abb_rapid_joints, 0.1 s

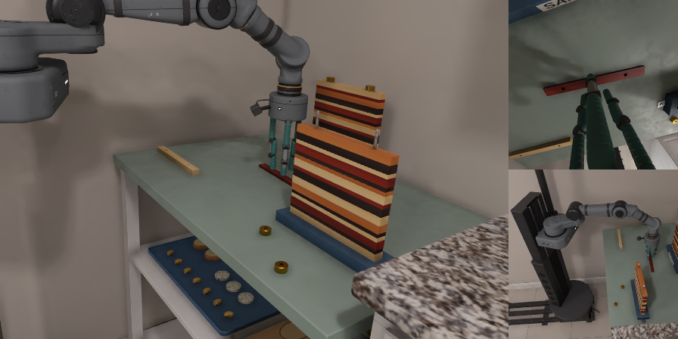R joints -34 24 79 45 -18 66 -55, 680 180 39, 0 0 -100, 74 -67 0, 43. Torso joints 839. Base. Camera 312 -924 442, 24 91 -34, 97 -23 5
MoveAbsJ [-34.5,24.1,79.1,45.1,-17.7,65.7,-55.3], vmax, fine, tool0;
g_MoveTo 42.6;
Set_torso [838.6];
Set_base [0.0,0.0,0.0];

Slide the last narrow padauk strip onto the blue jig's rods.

MoveAbsJ [-33.2,22.8,81.2,43.3,-17.7,65.7,-54.8], vmax, fine, tool0;
Set_base [-0.2,-0.1,0.0];
